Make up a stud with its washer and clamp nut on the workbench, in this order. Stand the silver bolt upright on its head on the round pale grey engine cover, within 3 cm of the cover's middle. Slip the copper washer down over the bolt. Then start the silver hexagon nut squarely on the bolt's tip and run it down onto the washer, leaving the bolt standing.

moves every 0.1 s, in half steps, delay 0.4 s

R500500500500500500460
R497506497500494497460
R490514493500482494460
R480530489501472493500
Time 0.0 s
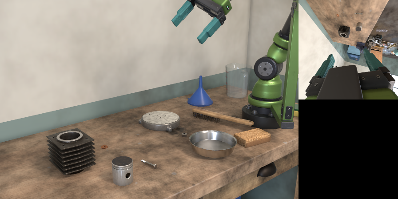C518 R529532495432570478562539432094e635503546

R470550485500468492500
R467564482500466492460
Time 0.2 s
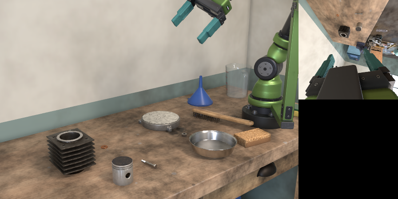C518 R529533495433571477563538433094e634502546

R466570484501464490473
R467570485501462490500
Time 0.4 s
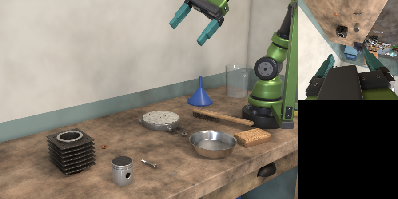C518 R527536494438573471571536440081e629500551

R471570484498464490500
R474572484498464490500
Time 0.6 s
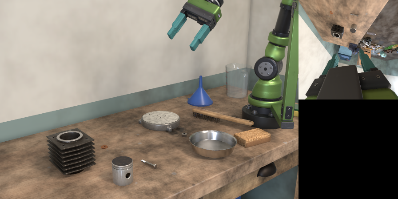C518 R523543492445575463579534449054e620498556

R474574486501464490500
R474574486501464490500
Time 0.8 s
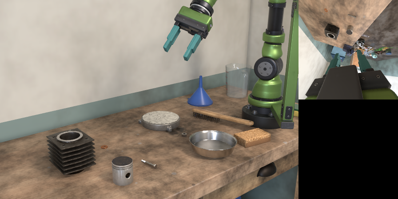C518 R519551491454577457587531462052e605497565

R476574488501464490500
R476576491501464490500
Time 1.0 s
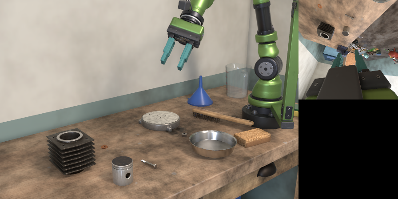C518 R516558489463579450593527474040e591500572

R476576491500464489500
R479574491500464489500
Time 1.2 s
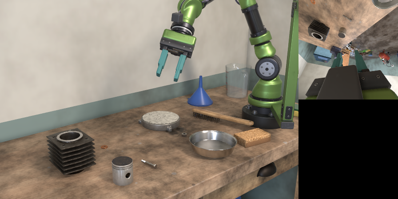C518 R514567487473580447596524487040e579505575

R477574492500464492500
R479574491500464492500e428584489
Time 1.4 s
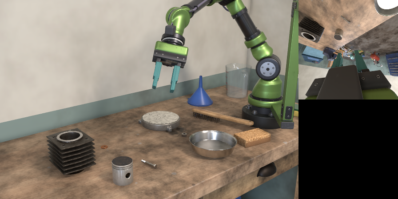C518 R511575486484581444598520501040e568511577

R480576492501464490500e436588480
R481576493501464490500
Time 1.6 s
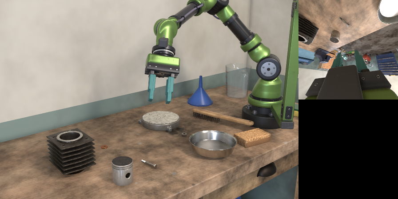C518 R508583485496582443598515515040e558519577

R483576495501464490500
R484574496500464492500
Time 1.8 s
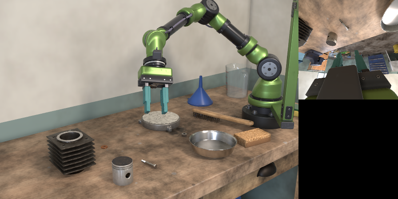C518 R506592484507582443595512528040e550529576

R486572497500464492500
R491560497500468492500
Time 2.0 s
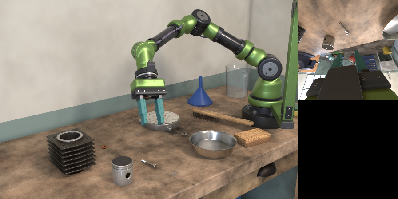C518 R504600483518582445591508541040e544538572

R497542500501472493500
R499522501501480496500
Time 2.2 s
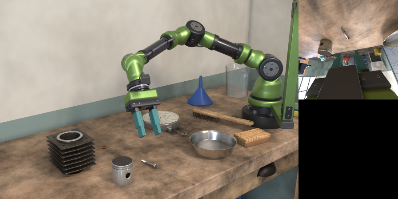C518 R502608483528581448584505554040e540547566

hold
hold
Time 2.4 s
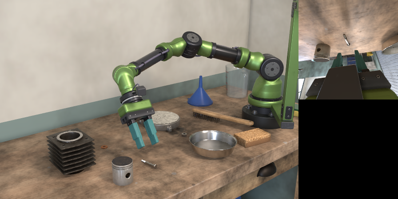C518 R501615482538579452577502564040e538556559

hold
hold
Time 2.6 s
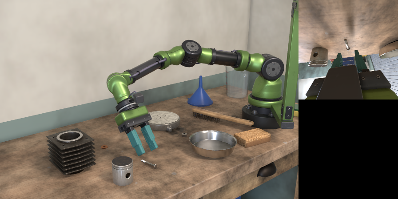C518 R501618483543579456571500570040e538560554

R501500499500500500488
R503506497500502500500
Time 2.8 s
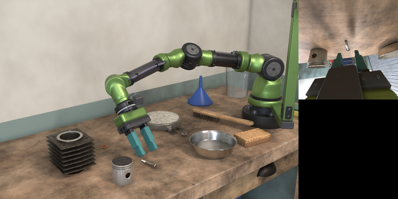C518 R501618483543579456571500570040e538560554

R504516496500504500500
R504528496500506500500
R506536494500506500500
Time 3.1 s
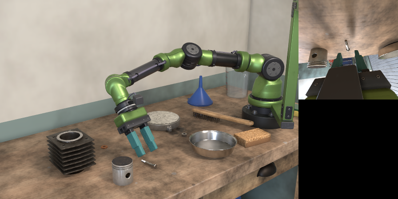C518 R501618482543579456571500570040e538560554

R504532496500506500500
R501522499500506500500
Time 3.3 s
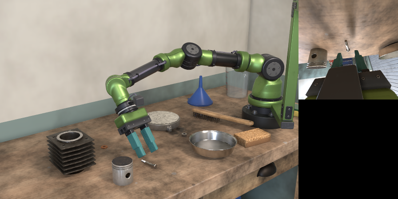C518 R502620482543579456572500569040e538560554

R500512500
hold
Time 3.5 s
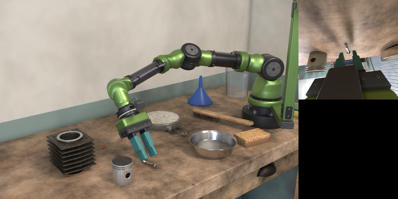C518 R502624481542579455573500568028e537562555

hold
R501506501500500500472
